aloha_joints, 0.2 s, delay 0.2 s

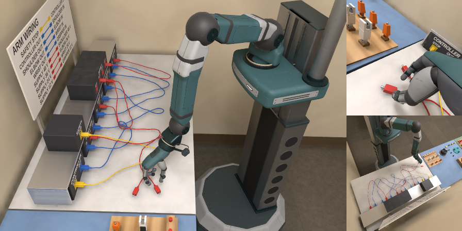R joints -20 64 110 -34 24, 544 207 845, 0 26 -96, 100 1 0, 17, tips 15 24 124, 16 70 126, 6 44 74. Torso joints 795. Base. Camera 696 918 1814, -22 -72 -66, -96 28 1
[-0.350, 1.125, 1.915, -0.592, 0.425, 0.18, 0.015, 0.024, 0.124, 0.016, 0.070, 0.126, 0.006, 0.044, 0.074, 0.795, 0.000, 0.000, 0.000]

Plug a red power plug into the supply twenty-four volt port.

[-0.364, 1.214, 1.849, -0.616, 0.428, 0.18, 0.015, 0.024, 0.124, 0.015, 0.069, 0.126, 0.006, 0.043, 0.074, 0.795, 0.000, 0.000, 0.001]
